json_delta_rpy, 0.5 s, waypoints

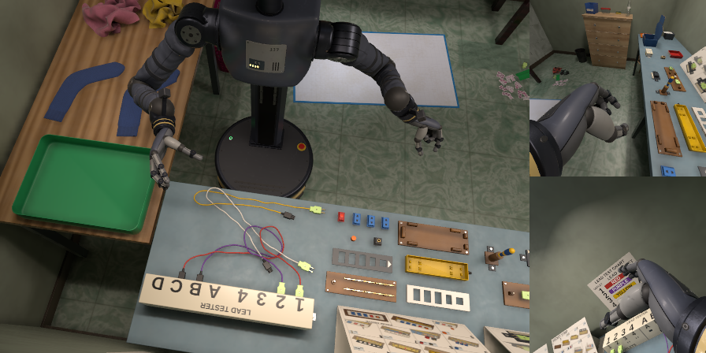R 537 -168 432, 57 82 -6, 80 -53 28, 96, tips 15 -12 123, 21 106 124, 4 106 125, -13 107 122, -28 104 102. L 284 559 247, 57 25 -78, 40 -92 0, 21, tips 15 -22 124, 16 -73 126, 7 -43 74, -10 -41 66, -22 -39 60. Base. Camera 941 80 1383, -40 -3 -92, -13 99 2

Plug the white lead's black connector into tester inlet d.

{"left": {"position": {"x": -0.1, "y": 0.0, "z": 0.1}, "thumb": {"thumb_x": 0.3, "thumb_y": -0.3, "thumb_z": 0.8}, "index": {"index_x": -0.1, "index_y": 0.2, "index_z": 0.0}, "middle": {"middle_x": 0.0, "middle_y": 0.0, "middle_z": 0.1}, "ring": {"ring_x": 0.0, "ring_y": 0.0, "ring_z": 0.1}, "little": {"little_x": 0.2, "little_y": 0.0, "little_z": 0.0}}, "base": {"forward": 0.1, "left": 0.0, "turn_left": 16.6}}
